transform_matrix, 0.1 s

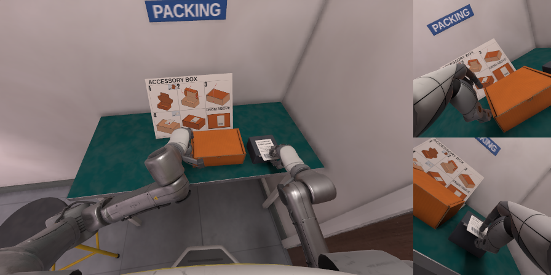R 499 -304 86, 50 4 -87, 86 7 50, 9, tips 16 32 134, 16 68 135, 7 47 80, -11 44 71. L 514 35 168, 34 -19 -92, -94 2 -35, 39, tips 12 -13 134, 16 -89 135, 7 -47 80, -11 -44 71. Base. Head -3 50. Camera 130 -4 674, 64 -3 -77, -5 -100 0
right matrix: -0.086 0.864 0.496 0.499 0.996 0.074 0.043 -0.304 0.000 0.498 -0.867 0.086; gripper: 0.009; thumb: 0.016 0.032 0.134; index: 0.016 0.068 0.135; middle: 0.007 0.047 0.080; ring: -0.011 0.044 0.071
left matrix: -0.082 -0.938 0.338 0.514 -0.982 0.017 -0.191 0.035 0.173 -0.347 -0.922 0.168; gripper: 0.039; thumb: 0.012 -0.013 0.134; index: 0.016 -0.089 0.135; middle: 0.007 -0.047 0.080; ring: -0.011 -0.044 0.071
base: 0.000 0.000 0.000
head: -0.051 0.872

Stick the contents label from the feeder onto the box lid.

right matrix: -0.085 0.863 0.497 0.506 0.996 0.073 0.043 -0.304 0.001 0.499 -0.867 0.090; thumb: 0.015 0.032 0.134; index: 0.016 0.069 0.135; middle: 0.007 0.047 0.079; ring: -0.011 0.044 0.072
left matrix: -0.079 -0.938 0.337 0.515 -0.982 0.016 -0.187 0.036 0.170 -0.346 -0.923 0.170
head: -0.054 0.873
